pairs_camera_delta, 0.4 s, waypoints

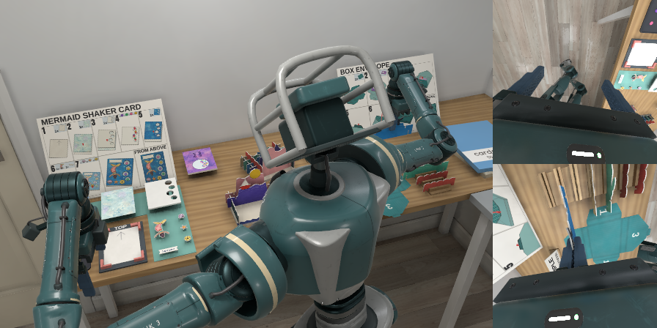R 506 -132 1551, 5 80 60, 27 57 -78, 2. L -313 212 918, 4 80 60, -9 -59 80, 110. Base. Camera 1005, -4 -80 -60

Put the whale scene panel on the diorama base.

R: position x=-139 y=+32 z=-55 rotation rx=-0.5 ry=-0.5 rz=-0.1 grip=-1 | L: position x=+0 y=+0 z=+0 | base forward=+0 left=+0 turn_left=+0.0
